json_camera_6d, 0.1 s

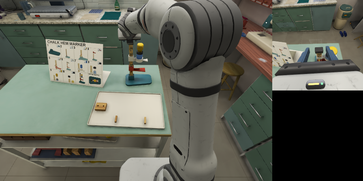R -36 -296 729, -3 -14 99, 100 -5 3, 57. Base. Camera 667, 0 -68 -73
{"arm": {"position": [-0.036, -0.296, 0.729], "rotation": [-0.041, -0.990, -0.138, 0.999, -0.045, 0.026], "gripper": 0.057}, "base": [0.000, 0.000, 0.000]}

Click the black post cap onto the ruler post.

{"arm": {"position": [-0.035, -0.302, 0.689], "rotation": [-0.041, -0.990, -0.137, 0.999, -0.045, 0.025], "gripper": 0.057}, "base": [0.000, 0.000, 0.000]}
